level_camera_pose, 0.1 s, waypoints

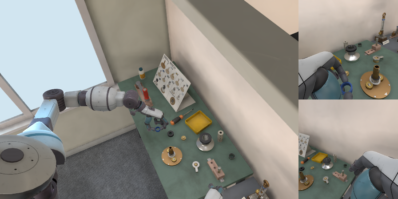R 51 1122 369, -30 88 36, 78 0 63, 119, tips 21 -14 152, 30 130 154, 6 130 155. L -142 1316 845, 5 91 -40, -99 -1 -13, 14, tips 24 -34 133, 26 -80 135, 9 -56 79. Camera 1438, -11 77 63, 99 15 0
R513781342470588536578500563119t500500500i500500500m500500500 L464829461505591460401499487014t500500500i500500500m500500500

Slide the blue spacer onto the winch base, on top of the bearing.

R513780342470588537578500563119 L468827455503592460400500493000t500497498i501506498
